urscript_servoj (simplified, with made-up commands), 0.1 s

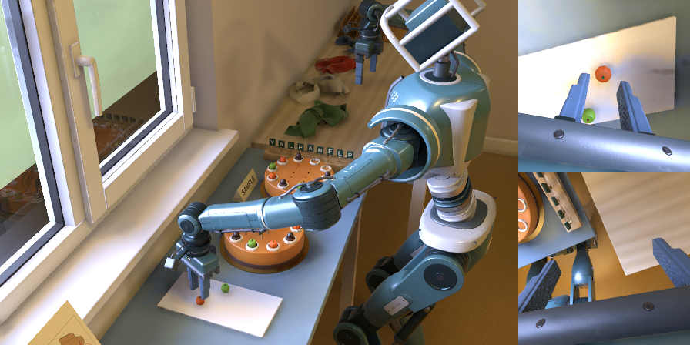R joints 118 75 -93 121 -70 107 -131, 338 -319 304, 0 0 -100, 0 -100 0, 110. L joints 90 81 -111 78 -85 69 -113, 398 569 53, 1 0 -100, 94 -34 1, 34. Torso joints 376. Base. Camera -308 1497 1070, 43 -74 -51, -87 -50 -1
right: servoj([2.0656, 1.3071, -1.6164, 2.1197, -1.2251, 1.8671, -2.2796])
right: rq_move(0)
left: servoj([1.5701, 1.4166, -1.9331, 1.3681, -1.4913, 1.2071, -1.9766])
left: rq_move(177)
set_torso([0.376])
set_base([0.000, 0.000, 0.0000])

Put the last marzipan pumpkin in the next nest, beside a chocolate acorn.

right: servoj([2.0661, 1.3079, -1.6161, 2.1203, -1.2249, 1.8672, -2.2798])
left: servoj([1.5241, 1.3957, -1.9450, 1.3389, -1.4743, 1.1519, -1.9897])
